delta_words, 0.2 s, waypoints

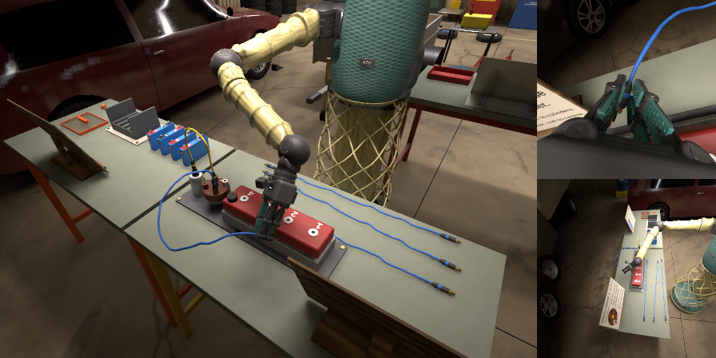R -35 624 551, -37 76 -53, -41 38 83, 14. Camera 815, -2 63 78, 100 4 0

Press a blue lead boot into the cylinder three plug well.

R right 3 up 18 away 30 tipnear 3 ccw 2 tipleft 9 close 14
